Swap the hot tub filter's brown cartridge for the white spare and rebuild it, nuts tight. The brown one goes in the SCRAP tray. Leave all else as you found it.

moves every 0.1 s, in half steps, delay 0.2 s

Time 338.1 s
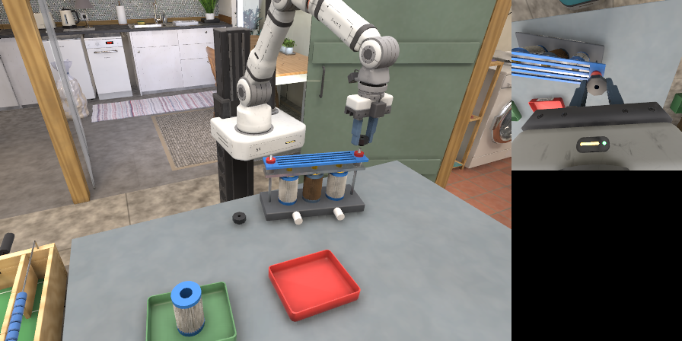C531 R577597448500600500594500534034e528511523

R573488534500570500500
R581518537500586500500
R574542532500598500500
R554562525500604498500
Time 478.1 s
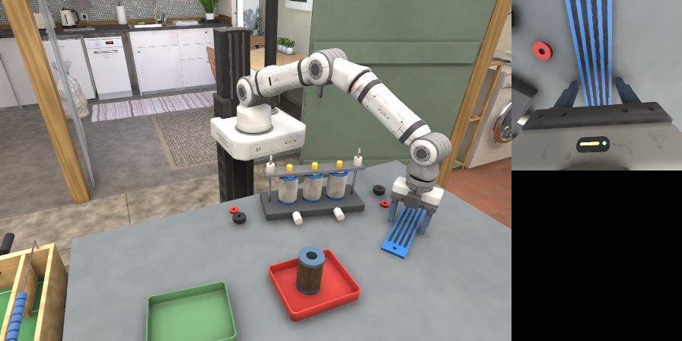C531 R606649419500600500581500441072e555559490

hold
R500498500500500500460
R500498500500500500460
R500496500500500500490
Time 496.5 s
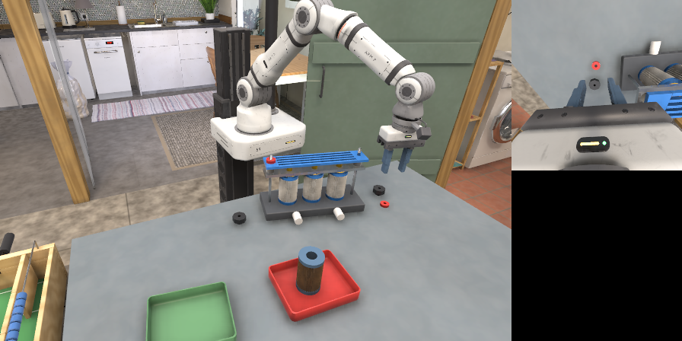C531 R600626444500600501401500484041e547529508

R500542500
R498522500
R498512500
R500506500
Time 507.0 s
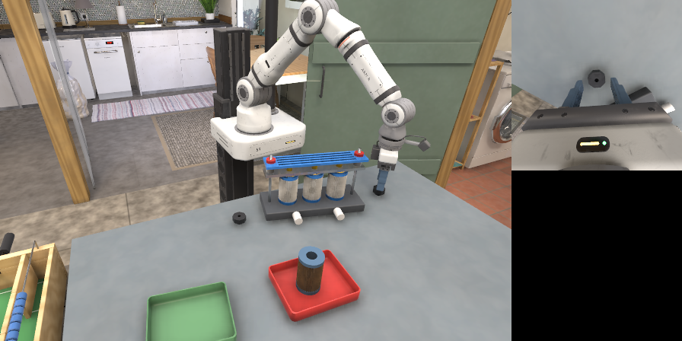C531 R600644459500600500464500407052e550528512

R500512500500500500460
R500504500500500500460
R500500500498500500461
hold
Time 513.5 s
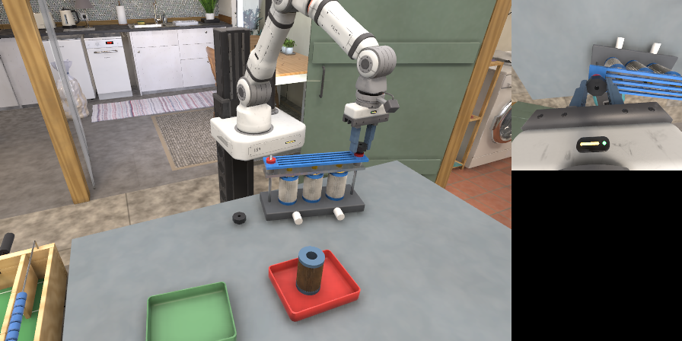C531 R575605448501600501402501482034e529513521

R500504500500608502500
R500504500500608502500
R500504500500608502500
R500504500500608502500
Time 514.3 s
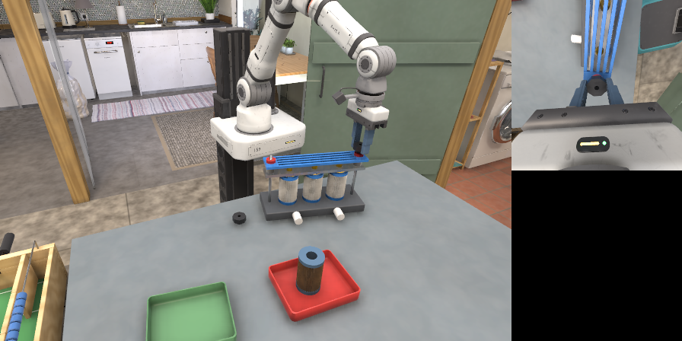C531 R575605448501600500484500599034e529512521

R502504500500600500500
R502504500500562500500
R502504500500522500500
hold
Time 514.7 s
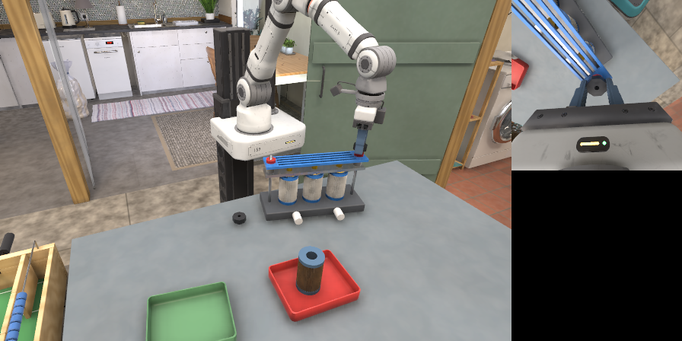C531 R575605448501600500548500587034e529512521

hold
R502504500500500500512
hold
hold
hold
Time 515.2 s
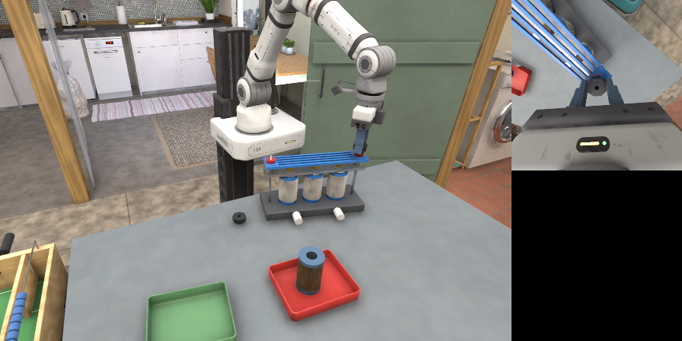C531 R575606448501600500550500587041e529513521

R498498502500476500500
R498498500500430500500
R500500500500398500500
R500500500500388500500
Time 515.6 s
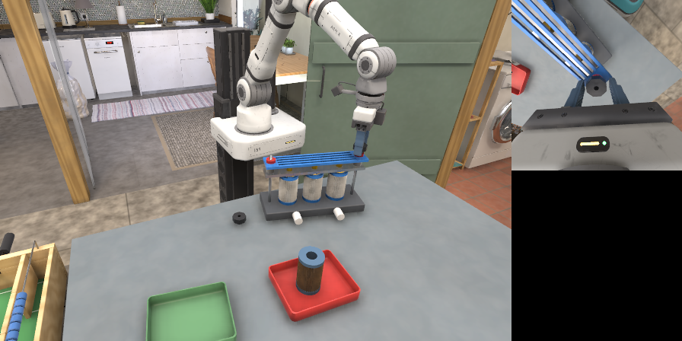C531 R575606448500600500537500593046e529512521

R500500500500386500500
R500498500500386500500
R500500500502386500500
R500500500502386502500
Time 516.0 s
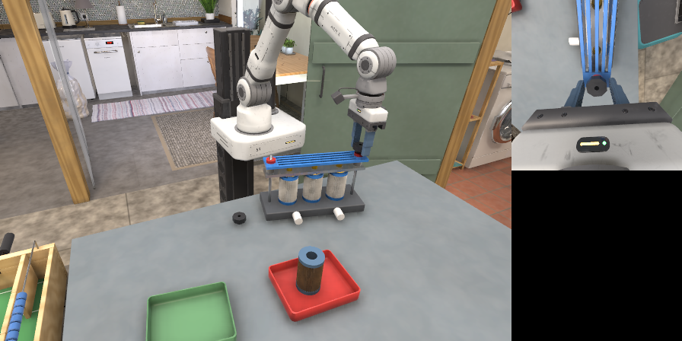C531 R575606448501600500455500590046e529512521

R500500500500386500500
R500498502500386500500
R498498502500386500500
R500500500500386500500
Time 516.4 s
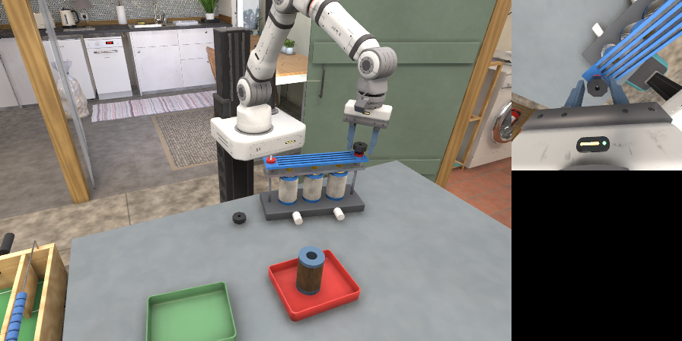C531 R576606448500600500403500525046e529513521

R500500500502386500500
R500500500502386500500
R500500500500386500500
R500500500500386500500
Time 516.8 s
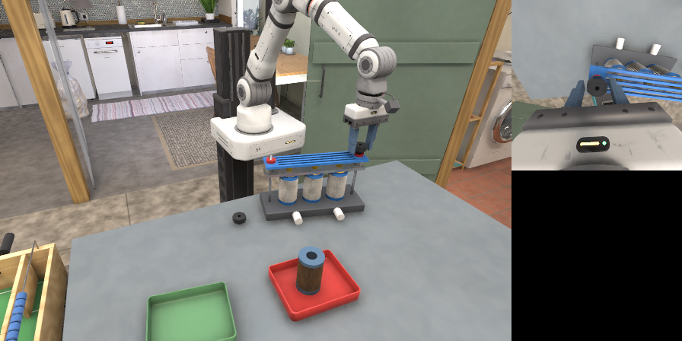C531 R575606448500600500418500443046e529513521

R500500500500386500500
R500500500500388500500
R500500500500388500500
R500498500500386500500
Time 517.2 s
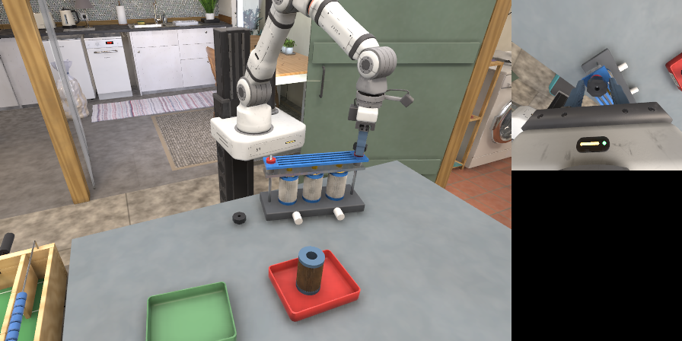C531 R576606448500600500489500401046e529513521

R500500500500386500500
R500500500500386500500
R500500500500412500460
R500498500500458500460
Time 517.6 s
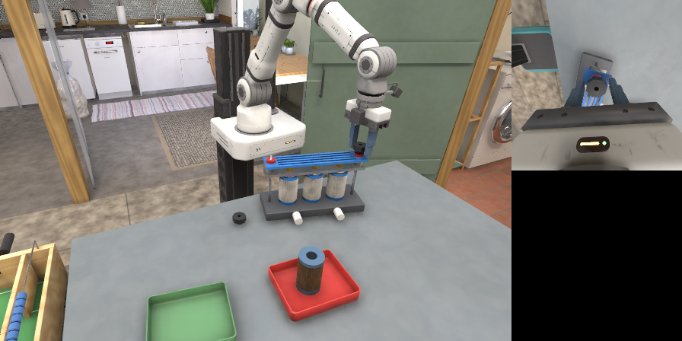C531 R576606448500600500568500427046e529513521

R498500500500488500460
R498500502500498500460
R500500500500502500465
hold
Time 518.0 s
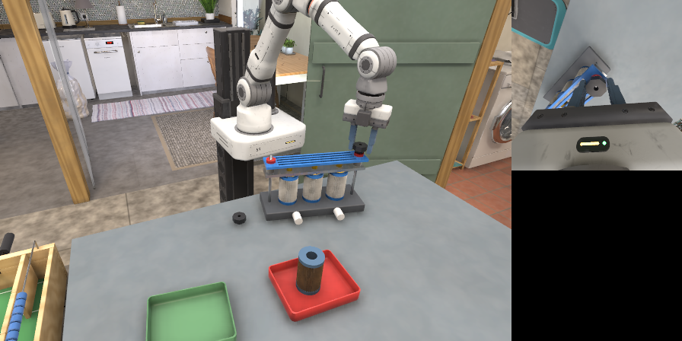C531 R575606448500600500587500450035e529512521

R500500500500526500500
R500500500500570500500
R500500500500602500500
R500500500500614500500
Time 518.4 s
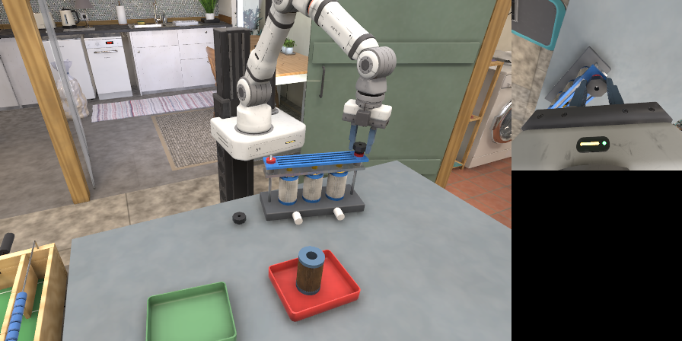C531 R575606448500600500578500438034e529513521

R500500500500614500500
R500500500500614500500
R500500500498614500500
R500500500498614500500
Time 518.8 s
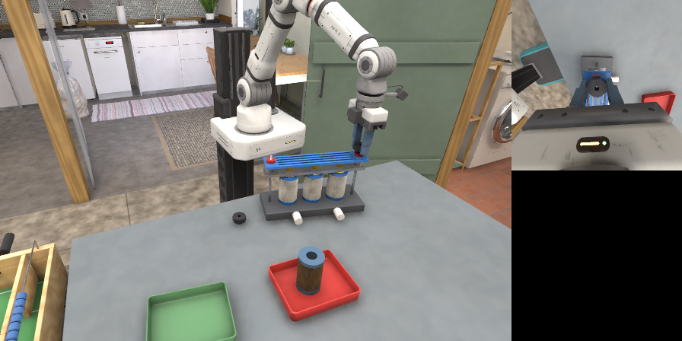C531 R575606448500600500506500400034e529513521

R500500500500614502500
R500500500500614502500
R500500500498614502500
R500500500498614502500
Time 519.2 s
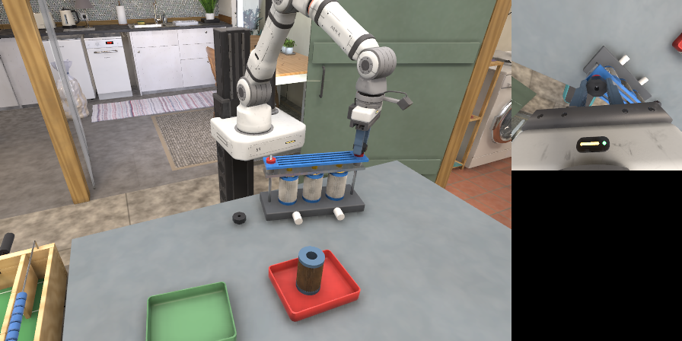C531 R575606448500600500428501430034e529513521

R500500500500614502500
R500500502500614502500
R500500502500614502500
R502500502500614502500
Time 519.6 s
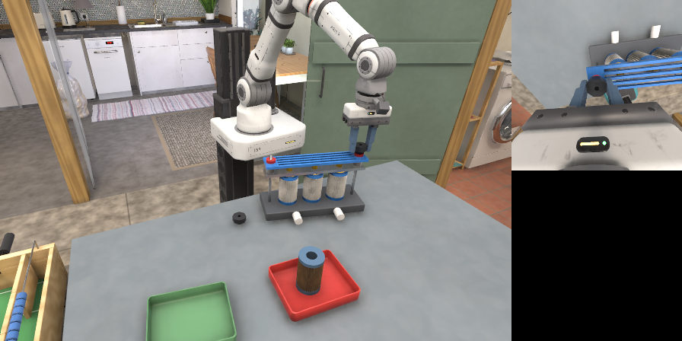C531 R575606448501600500400501509034e529513521

R502500500500614502500
R502500500500614502500
R502500500500614502500
R502500500500614502500
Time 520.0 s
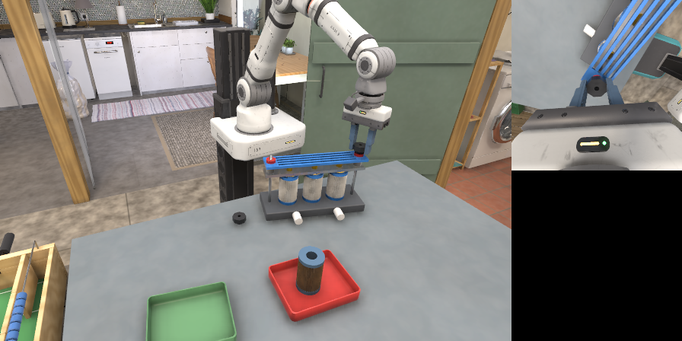C531 R575606448501600500441500581034e529513521

R502500500500614502500
R502500500500614502500
R502500500500588502500
R502500500500542502500
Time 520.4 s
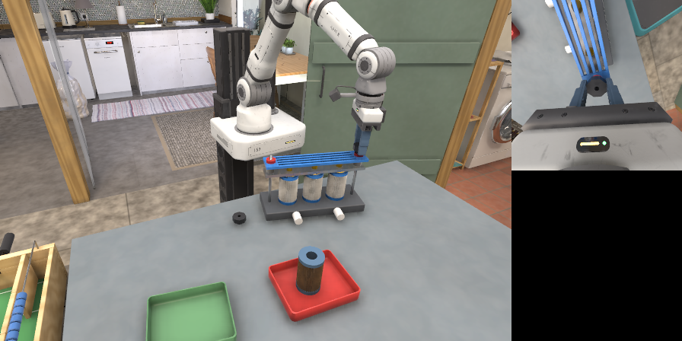C531 R575606448501600500523500597034e529513521

hold
hold
R502500500500500502512
hold
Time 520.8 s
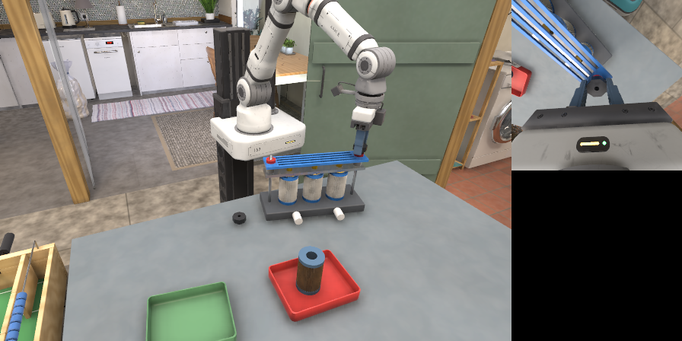C531 R575606448501600500550500586034e529512521

hold
hold
R498498500500492500500
R498500500500452500500
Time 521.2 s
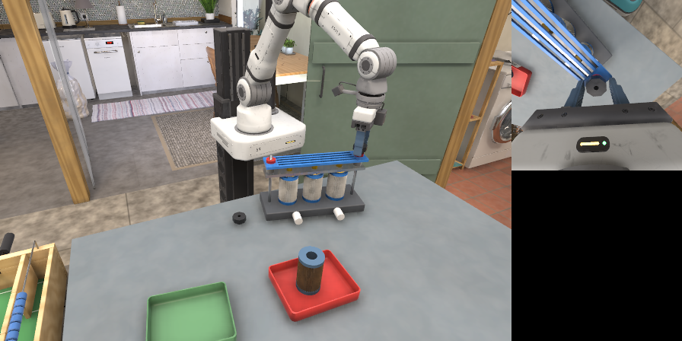C531 R576606448500600500550500586046e529513521

R500500500500410500500
R500500502502390500500
R500498502502386500500
R500500500500386500500
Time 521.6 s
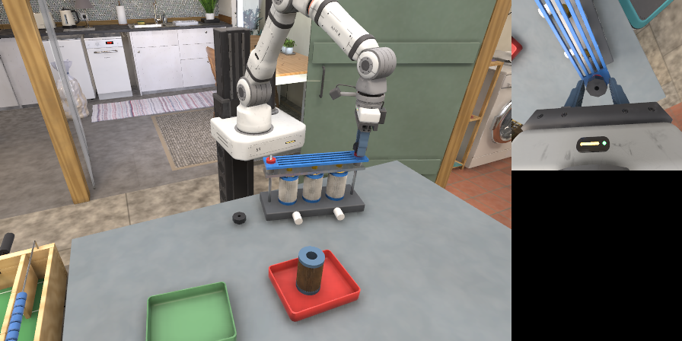C531 R575606448500600500497500600046e529513521

R500500500500386500500
R500500500502386500500
R500498500502386500500
R500500500500386500500
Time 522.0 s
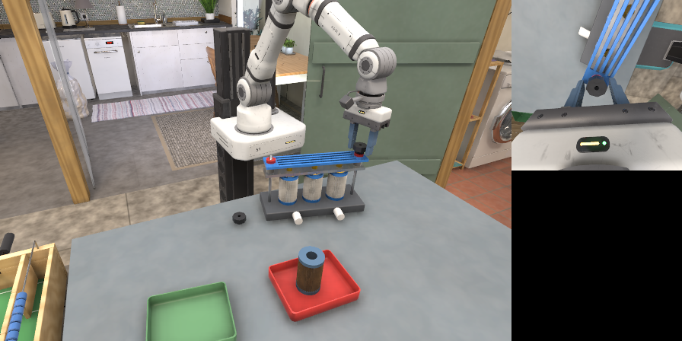C531 R576606448500600500422500563046e529513521

R500500500500386500500
R500500500500386500500
R498500500502386500500
R498498500502388500500
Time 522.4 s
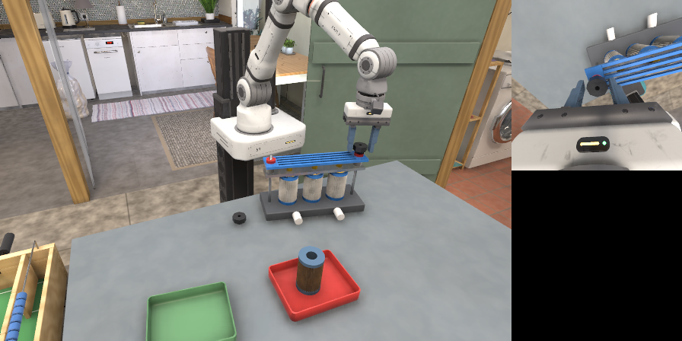C531 R576606448500600500402500482046e529513521

R500498500500388500500
R500500500500386500500
R500500502500386500500
R500500500500386500500
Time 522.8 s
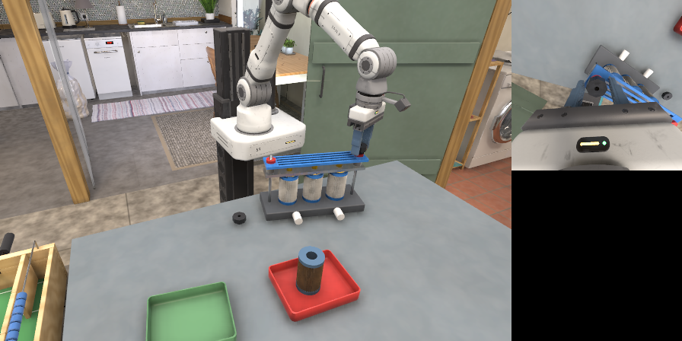C531 R575606448500600500449500414046e529513521

R500500500500386500500
R500500500500386500500
R500500500500386500500
R500498500500386500500
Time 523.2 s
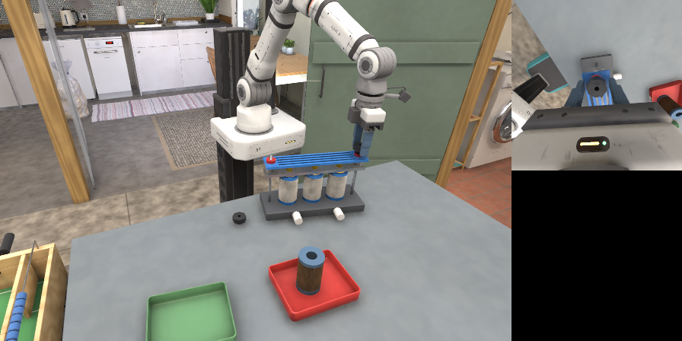C531 R575606448500600500532500405046e529513521

R500498500500394500460
R500500500500434500460
R500500500500476500460
R500500502500496500463
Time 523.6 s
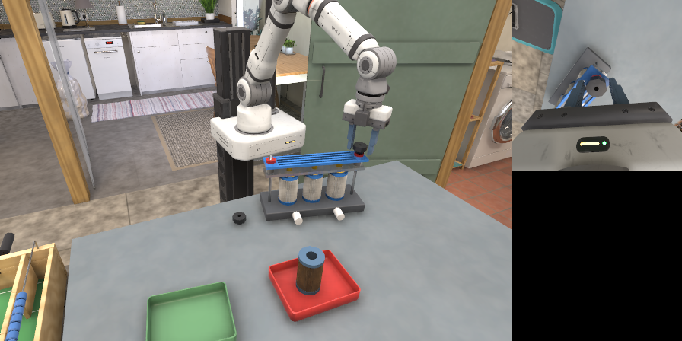C531 R575606448500600500586500449037e529513521

hold
hold
R500500500500510500500
R500500500500548500500
R500500500500590500500
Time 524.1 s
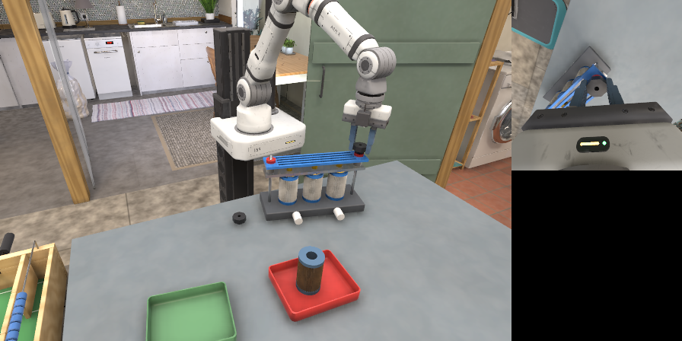C531 R575606448500600500586500450034e529512521

R500500500500610500500
R500500500500614500500
R500500500500614500500
R500500500500614500500
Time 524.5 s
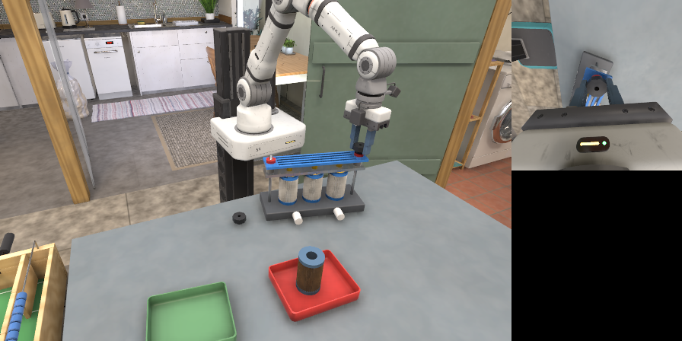C531 R575606448500600500537500407034e529513521

R500500500500614500500
R500500500498614502500
R500500500498614502500
R500500500498614502500
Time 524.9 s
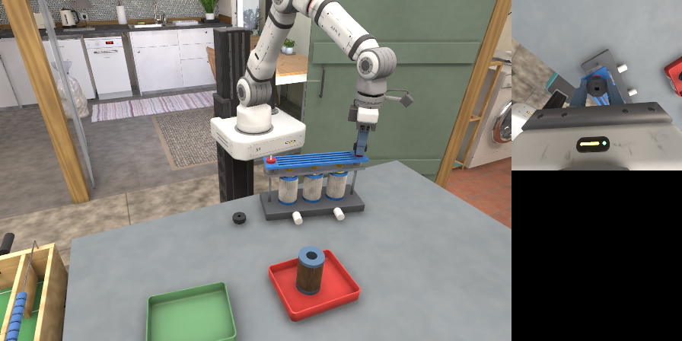C531 R575606448500600500454500411034e529513521

R500500502498614502500
R500500502498614502500
R500500502500614502500
R500500502500614502500
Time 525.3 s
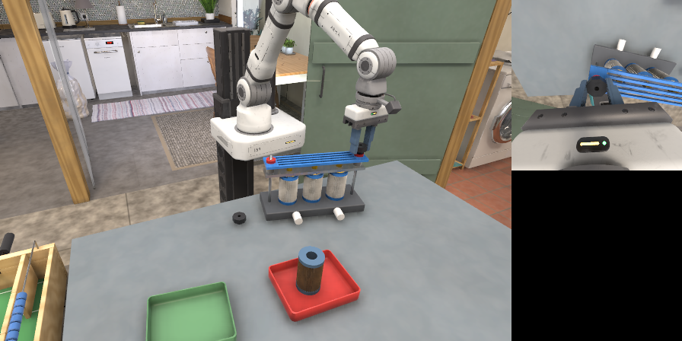C531 R575606448500600500403501477034e529513521

R502500502500614502500
R502500502500614502500
R502500502500614502500
R502500502500614502500
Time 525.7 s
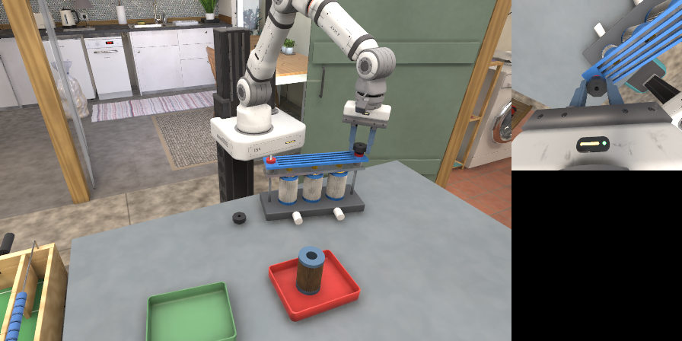C531 R575606448501600500419500558034e529513521

R502500500500614502500
R502500500500614502500
R502500500500614502500
R502500500500606502500
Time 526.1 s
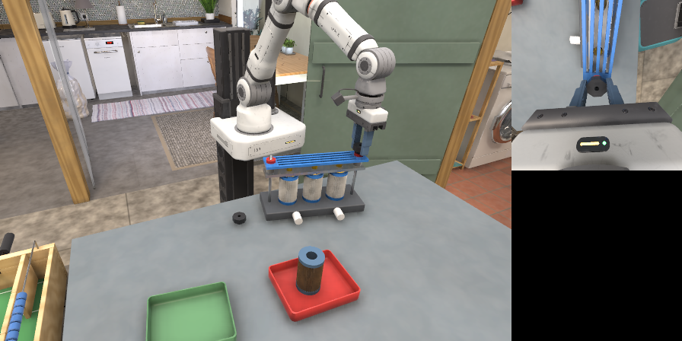C531 R575606448501600500491500600034e529513521

R502500500500566502500
hold
hold
hold
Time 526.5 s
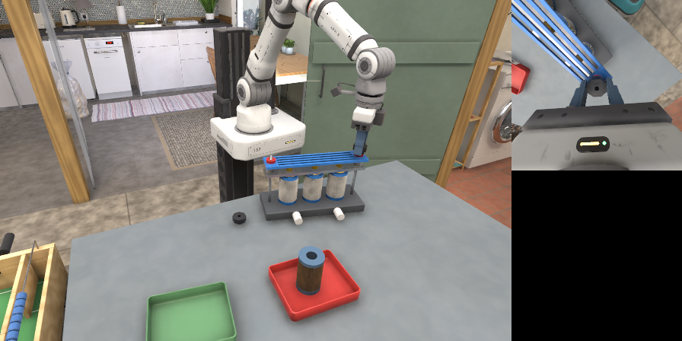C531 R575606448501600500550500587034e529513521

R502500500500500502512
hold
hold
hold
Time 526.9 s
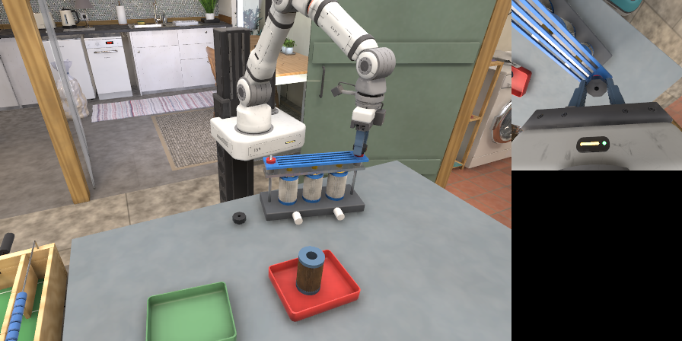C531 R576606448500600500551500586045e529513521

hold
hold
R500500500500452500500
R500498500500404500500
R498498500502388500500
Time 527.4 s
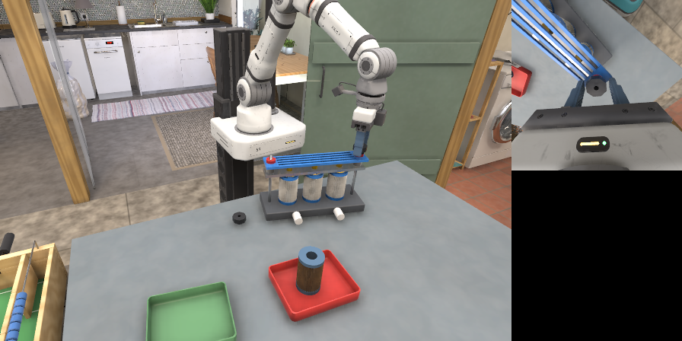C531 R576606448500600500538500593046e529513521

R498500502502386500500
R500500500502386500500
R500500500500386500500
R500500500500386500500
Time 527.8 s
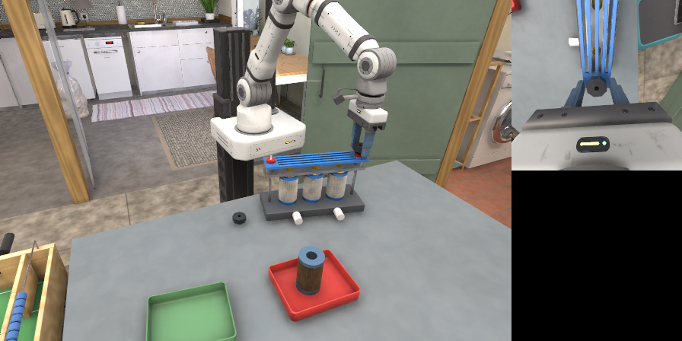C531 R575606448500600500455500589046e529513521

R500500500502386500500
R500498500502386500500
R500500500500386500500
R500500502500388500500
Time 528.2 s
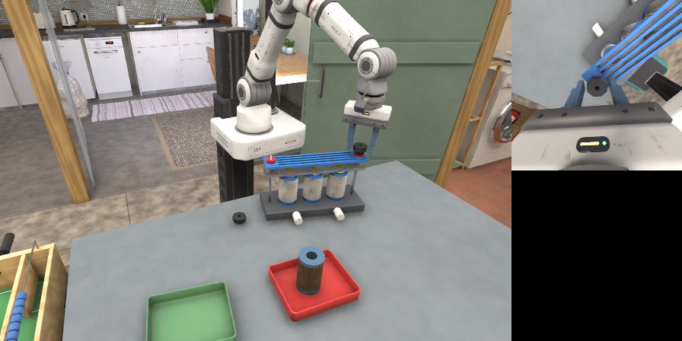C531 R576606448500600500403500524046e529513521

R500500502502388500500
R500500500502386500500
R500498500500386500500
R500498500500386500500
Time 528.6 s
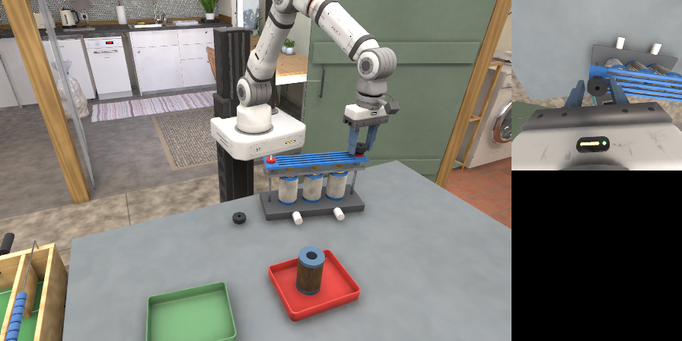C531 R576606448500600500418500443046e529513521

R500500500500386500500
R498500500500386500500
R498500500500386500500
R500498500500386500500
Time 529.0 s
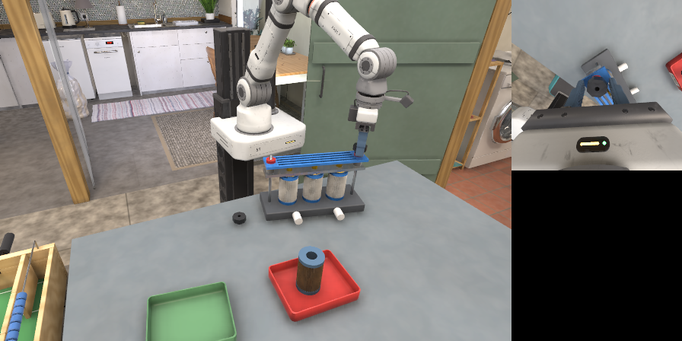C531 R575606448500600500489500401046e529513521

R500500500502386500500
R500500500502386500500
R500500500500394500460
R500500500498434500460
